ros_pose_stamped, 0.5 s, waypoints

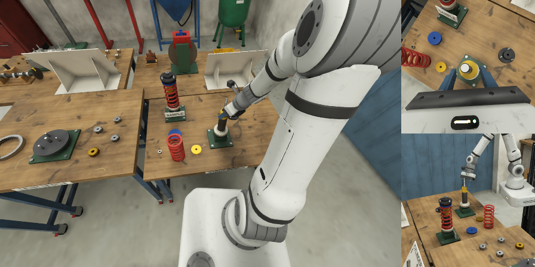R 514 53 231, 34 34 -88, 71 -71 0, 56. Camera -2 154 784, 58 2 -82, 4 -100 0
pose: {position: {x: 0.5139, y: 0.0533, z: 0.2314}, orientation: {x: -0.895, y: -0.371, z: -0.227, w: 0.096}}
gripper: {position: 0.0560}

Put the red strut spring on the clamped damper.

pose: {position: {x: 0.4313, y: 0.0952, z: 0.2517}, orientation: {x: -0.854, y: -0.458, z: -0.219, w: 0.118}}
gripper: {position: 0.1019}
